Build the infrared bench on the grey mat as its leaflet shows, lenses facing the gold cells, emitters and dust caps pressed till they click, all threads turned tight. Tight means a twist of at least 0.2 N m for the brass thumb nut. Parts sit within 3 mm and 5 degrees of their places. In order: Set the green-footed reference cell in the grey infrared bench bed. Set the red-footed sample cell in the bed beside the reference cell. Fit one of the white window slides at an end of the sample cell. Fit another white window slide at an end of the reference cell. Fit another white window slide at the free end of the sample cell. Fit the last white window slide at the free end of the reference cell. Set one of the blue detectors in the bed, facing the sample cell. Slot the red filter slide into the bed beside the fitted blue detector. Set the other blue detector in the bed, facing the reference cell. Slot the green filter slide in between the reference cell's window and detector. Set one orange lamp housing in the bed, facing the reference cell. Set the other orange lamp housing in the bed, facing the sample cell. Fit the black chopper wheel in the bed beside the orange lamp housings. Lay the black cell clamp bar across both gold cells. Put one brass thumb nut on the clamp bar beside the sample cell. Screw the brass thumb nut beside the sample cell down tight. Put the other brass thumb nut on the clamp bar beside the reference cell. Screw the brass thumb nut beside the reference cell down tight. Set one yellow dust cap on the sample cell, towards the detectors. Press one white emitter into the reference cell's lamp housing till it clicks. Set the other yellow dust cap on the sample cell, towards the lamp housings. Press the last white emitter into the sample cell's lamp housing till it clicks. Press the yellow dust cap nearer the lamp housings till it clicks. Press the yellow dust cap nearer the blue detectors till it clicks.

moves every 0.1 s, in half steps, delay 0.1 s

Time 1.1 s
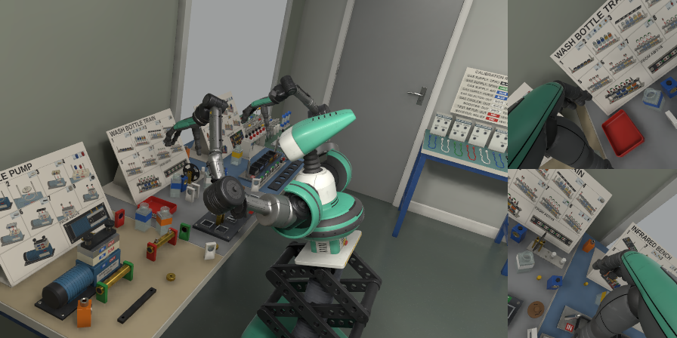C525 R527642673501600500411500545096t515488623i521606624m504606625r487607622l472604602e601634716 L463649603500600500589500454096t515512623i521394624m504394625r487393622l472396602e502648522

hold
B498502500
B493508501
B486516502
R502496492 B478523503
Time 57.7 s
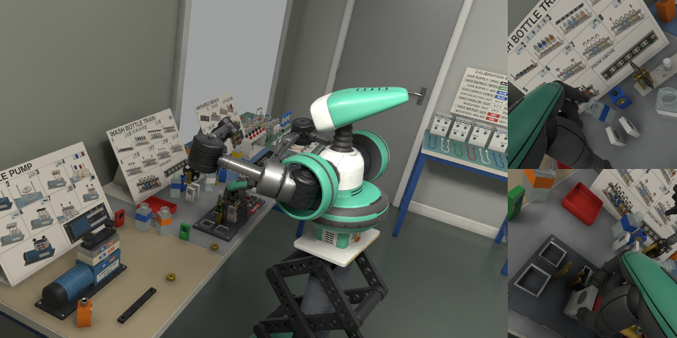C525 R514700593502600500408502539017t516525624i516568625m506545563r490543556l478541551e574637660 L478678631500600500589500454071t515512623i516395624m506456574r490460566l479461559e484623535

R501510498
R502510501t500519495
R502508501
hold
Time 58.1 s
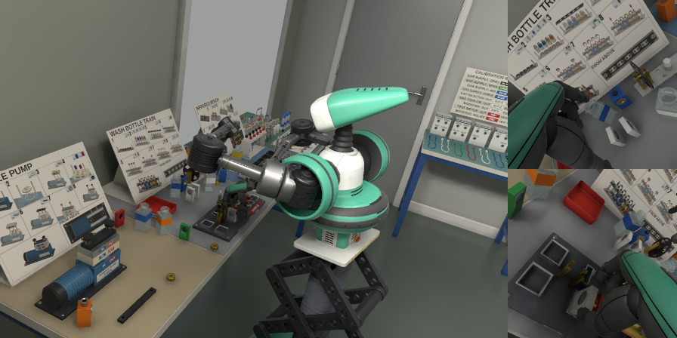C525 R514701593502600500408502539017t516525624i516568625m506545563r490543556l478541551e574638660 L478678631500600500589500454071t515512623i516395624m506456574r490460566l479461559e484623535

R500500500500500500500
hold
hold
R502500501
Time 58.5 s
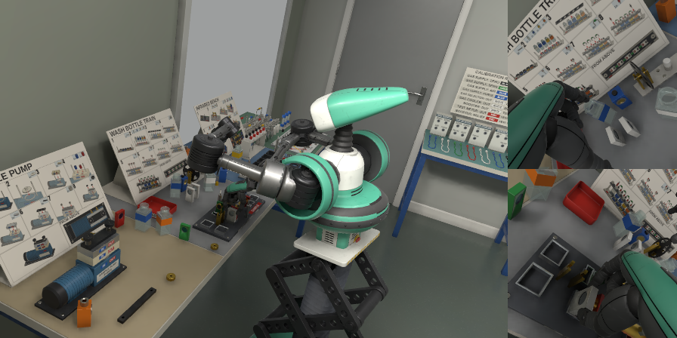C525 R514701593502600500408502539017t515524624i516568625m506545563r490543556l478541551e574638660 L478678631500600500589500454071t515512623i516395624m506456574r490460566l479461559e484623535

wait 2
Rt502516496i502485496
Rt501506499i501494499
Rt500499500i500501500
Ri500501500
Rt500498500i500501500
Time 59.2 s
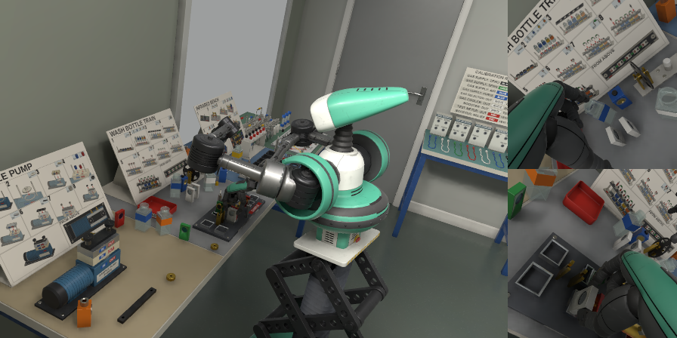C525 R514701593502600500408502539021t515522624i516570625m506545563r490543556l478541551e574638660 L478678631500600500589500454071t515512623i516395624m506456574r490460566l479461559e484623535

Rt500498500i500502500
Rt500496500i500503500
Ri500503500
Rm500499505r500500503l501498502
Rm500500506r500498506l500498505
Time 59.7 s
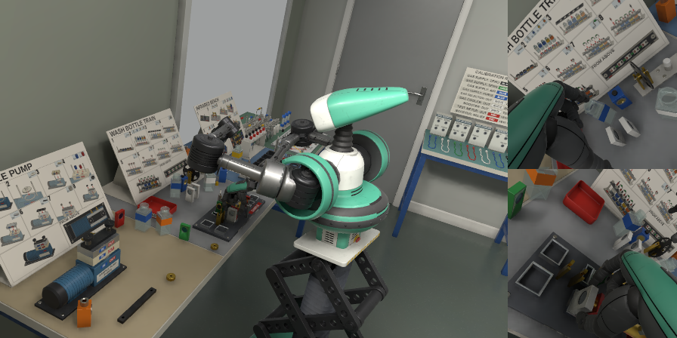C525 R514701593502600500408502539025t515519624i516573625m506544564r490543557l479541551e574638660 L478678631500600500589500454071t515512623i516395624m506456574r490460566l479461559e484623535

Ri499501500m500500506r500496505l500499504 Lt500494501i499502500
Rm500500506r500498505l500500503 L498494499498500501500t500488501i499507501
R500496500m500499505r500501503 L496490499493500502500t500485501i500512501
R500478500r500501503l500500502 L494492498493500504500t500488500i500515501
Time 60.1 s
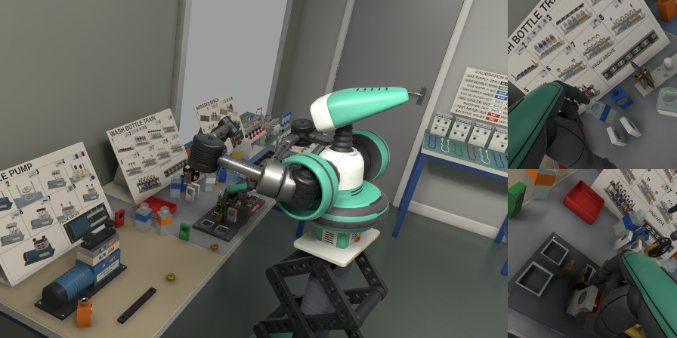C525 R514701593502600500408502539025t515519624i515574625m506544573r490541563l478540556e574638660 L477677631500600498589499454055t515500624i515403625m506456574r490460566l479461559e485622536

R501456502r500500502 L494498498490500505500t500488500i500514500
R505444518m500500501l500500502 L492502498490500505500t500487500i500513500
R508446542r500499501 L494504498490500505500t500493500i500511500
R513454573 L494506498490500505500t500496500i500505500
